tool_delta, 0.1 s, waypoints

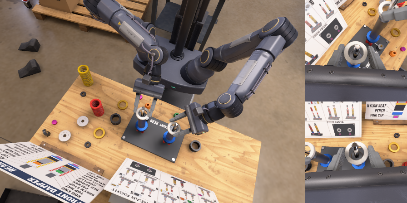R 20 689 305, -19 70 -69, -96 0 26, 51. L 148 705 248, -71 70 -13, -19 0 98, 51. Base. Camera 916, 7 89 45, 100 -8 0

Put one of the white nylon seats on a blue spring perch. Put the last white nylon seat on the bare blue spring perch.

R477500522500500500491 L479499520500500500491 B500500500
